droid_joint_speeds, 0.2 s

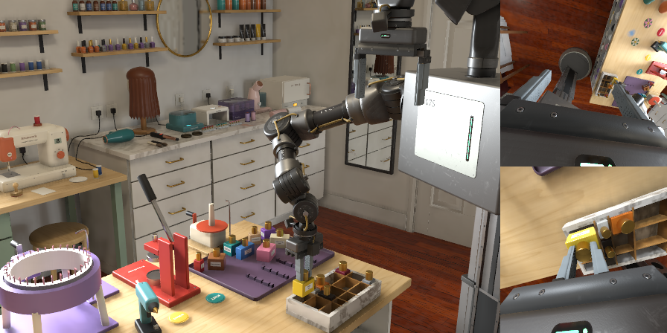R joints 63 47 -107 117 -64 -32 43, 340 -300 127, 0 0 -100, -93 -36 0, 25. L joints 161 16 -123 105 -65 63 -160, 400 150 724, 0 0 -100, 45 -89 0, 110. Torso joints 913. Base. Camera 981 989 881, -33 -90 -28, -94 35 -1

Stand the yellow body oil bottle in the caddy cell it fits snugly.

[-0.05, -0.01, 0.00, -0.06, 0.05, -0.02, -0.07, 1.00, 0.00, 0.01, 0.00, 0.00, 0.00, 0.00, -0.01, 0.00, 0.000, 0.000, 0.000, 0.00]
